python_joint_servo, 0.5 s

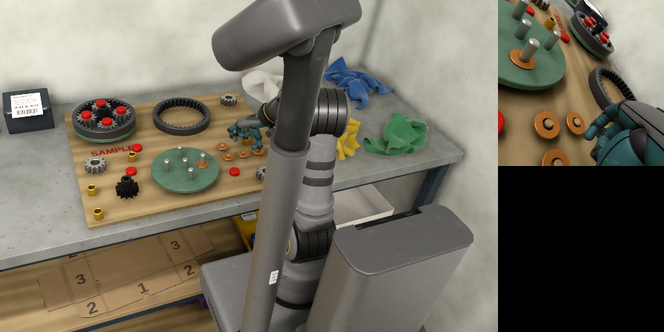R joints 3 6 -16 117 50 46 -90, 458 -30 48, 2 2 -100, 78 62 2, 29, tips 13 11 91, 13 67 92, 5 37 63. Torso joints 447. Base. Camera -464 419 814, 69 -35 -63, -38 -92 10
arm.servo_j([0.055, 0.107, -0.286, 2.049, 0.872, 0.806, -1.576])
arm.gripper.move(0.029)
arm.move_thumb(0.013, 0.011, 0.091)
arm.move_index(0.013, 0.067, 0.092)
arm.move_middle(0.005, 0.037, 0.063)
torso.move(0.447)
base.move(0.000, 0.000, 0.000)

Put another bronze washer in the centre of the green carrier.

arm.servo_j([0.052, 0.102, -0.284, 2.056, 0.871, 0.800, -1.572])
